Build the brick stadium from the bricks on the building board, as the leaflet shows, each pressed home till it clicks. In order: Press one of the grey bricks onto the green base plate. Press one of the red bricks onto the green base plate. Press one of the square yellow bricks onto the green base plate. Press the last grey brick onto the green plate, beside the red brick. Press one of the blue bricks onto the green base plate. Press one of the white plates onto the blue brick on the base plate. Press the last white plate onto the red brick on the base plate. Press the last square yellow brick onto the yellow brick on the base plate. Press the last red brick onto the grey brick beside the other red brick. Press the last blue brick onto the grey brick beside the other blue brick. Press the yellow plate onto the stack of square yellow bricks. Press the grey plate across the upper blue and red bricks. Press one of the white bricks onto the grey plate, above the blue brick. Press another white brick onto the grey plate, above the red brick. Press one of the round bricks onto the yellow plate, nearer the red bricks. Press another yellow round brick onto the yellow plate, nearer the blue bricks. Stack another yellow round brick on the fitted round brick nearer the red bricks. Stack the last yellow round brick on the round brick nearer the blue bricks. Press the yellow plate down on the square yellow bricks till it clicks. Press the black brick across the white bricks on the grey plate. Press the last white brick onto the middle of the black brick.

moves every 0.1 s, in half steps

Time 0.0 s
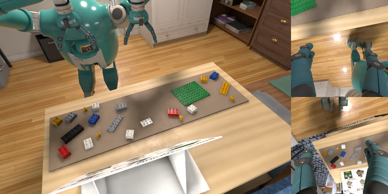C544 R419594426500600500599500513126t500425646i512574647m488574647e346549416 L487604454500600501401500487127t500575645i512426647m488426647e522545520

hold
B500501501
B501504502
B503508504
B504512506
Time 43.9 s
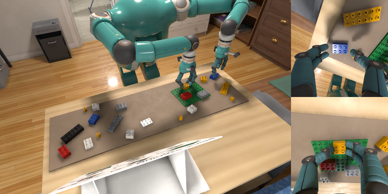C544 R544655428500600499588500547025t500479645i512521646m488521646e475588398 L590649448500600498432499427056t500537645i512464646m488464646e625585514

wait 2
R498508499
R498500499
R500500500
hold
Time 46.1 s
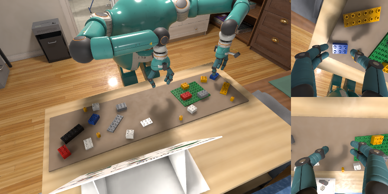C544 R508639412501600500591499542055t500463645i512536647m488536647e435578390 L590649448500600498432498427056t500537645i512464646m488464646e625585514

R375508450501506502500
R378508449502506501500
R379514451
R382518454499504502500
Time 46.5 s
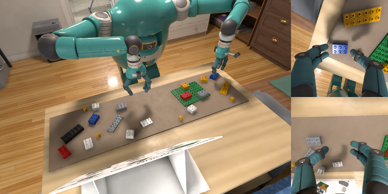C544 R481642401501600500592499539055t500463645i512536647m488536647e405577397 L590649448500600498432499427056t500537645i512464646m488464646e625584514

R398520459499506502500
R419522465
R448526478500502500500
R476526489
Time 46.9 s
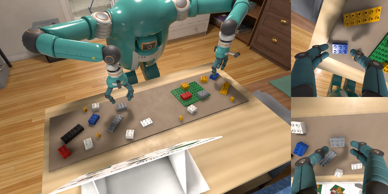C544 R463647394501600501593499536055t500463645i512536647m488536647e389576407 L590649448500600498432498427056t500537645i512464646m488464646e625584514

R493516496
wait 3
R500500500
hold
hold
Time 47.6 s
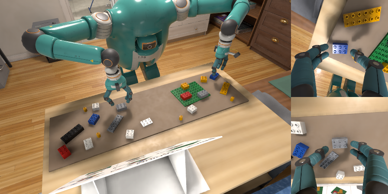C544 R462649393501600500593499536055t500463645i512536647m488536647e389577407 L590649448500600498432499427056t500537645i512464646m488464646e625584514

R499516502498502499500
R501532502
R501534502
R500528500
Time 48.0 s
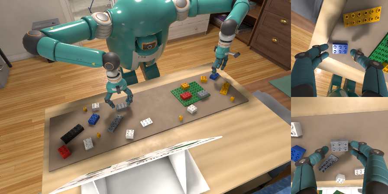C544 R462654394501600500593499536055t500463645i512536647m488536647e389579407 L590649448500600498432499427056t500537645i512464646m488464646e625584514

hold
R500504500
hold
hold
R500502500t500508501i500492500m500491500
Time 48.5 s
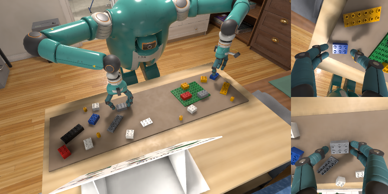C544 R462656394501600500593499535055t500463645i512536647m488536647e389579406 L590649448500600498432499427056t500537645i512464646m488464646e625584514

Rt500512501i500488500m500488500
Ri500488500m500488500
Rt500506498i500495499m500495499
R500502500499500502500t500517494i500488496m500488496
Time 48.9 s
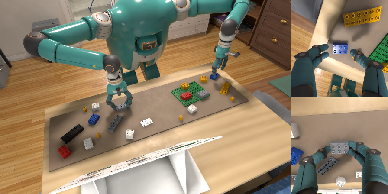C544 R462656394501600500594499535044t500469646i512530647m488529647e389579406 L590649448500600498432499427056t500537645i512464646m488464646e625584514

R500498500t500527489i500480493m500480493
R502480501t500527489m500480493
R510462501t500529489i500478493m500477493e504478501
R539456503500498500500e526484483
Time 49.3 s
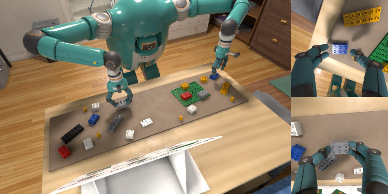C544 R464651394500600499593500536041t500471645i512529646m488529646e390577406 L590650448500600498432499427056t500537645i512464646m488464646e625585514

R570458504t500527490i500477493
R598466507502496501500
R617476508502494501500
R627484509501494498500
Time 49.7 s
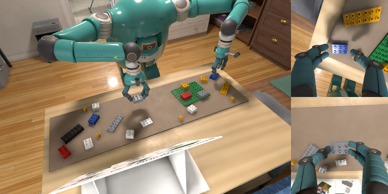C544 R486644396500600500592500539041t500471645i512529646m488529646e407579396 L590649448500600498432499427056t500537645i512464646m488464646e625585514

R629490509501494498500e622510462
R626496511e627506473
R627500509500496500500e630508485
R627506509501494498500e625510496
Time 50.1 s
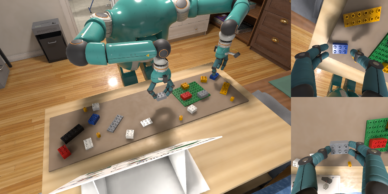C544 R514643398500600501591500542041t500471645i512529646m488529646e435581390 L590649448500600498432499427056t500537645i512464646m488464646e625585514

R627508509501494498500
R622512510499494498500
R615518507
R594524505499496498500
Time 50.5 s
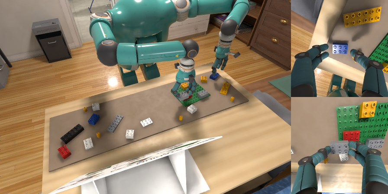C544 R540647400500600501589499545041t500471645i512529646m488529646e461585393 L590649448500600498432499427056t500537645i512464646m488464646e625585514

R570528504
R537530501501498498500
R513530500
R502520499
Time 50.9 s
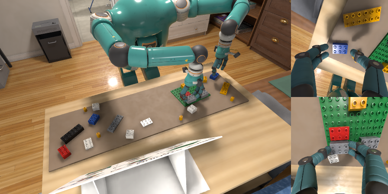C544 R547653401501600502589499546041t500471645i512529646m488529646e471589396 L590649448500600498432499427056t500537645i512464646m488464646e625585514

hold
hold
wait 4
R499500502
R499502504500498500500
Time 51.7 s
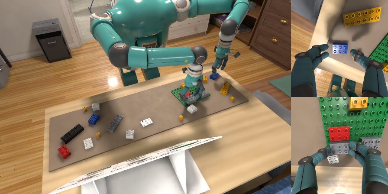C544 R547653401501600502589498546041t500471645i512529646m488529646e471589396 L590649448500600498432499427056t500537645i512464646m488464646e625585514

R498502506
R498502506
R499502502
R500504500
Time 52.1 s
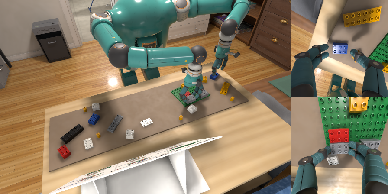C544 R546653402501600502588498547041t500471645i512529646m488529646e471590396 L590649448500600498432499427056t500537645i512464646m488464646e625585514

R500506500
R500508500
R500512500
R500518500e504502501
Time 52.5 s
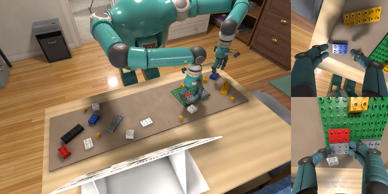C544 R546654402502600501588498547041t500471645i512529646m488529646e470590396 L590649448500600498432499427056t500537645i512464646m488464646e625585514

R500520500
R500524500
R500526500
R500522500
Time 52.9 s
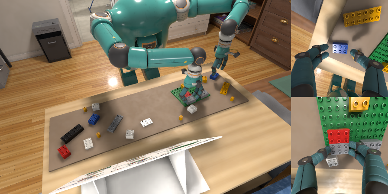C544 R547655402502600501588498547041t500471645i512529646m488529646e471590396 L590649448500600498432499427056t500537645i512464646m488464646e625585514

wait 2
R498510499
R498502499
R500500500
hold
